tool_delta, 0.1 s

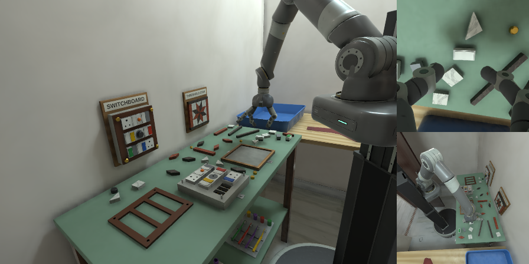R 332 367 1118, -4 100 1, -90 -4 43, 53, tips 0 -39 176, 30 125 157, 0 37 178, -30 124 157. Base. Camera 1291, -2 33 94, 100 8 0

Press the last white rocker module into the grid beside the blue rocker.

R497500513500499500499t500500500i500501500m500500500r500500500
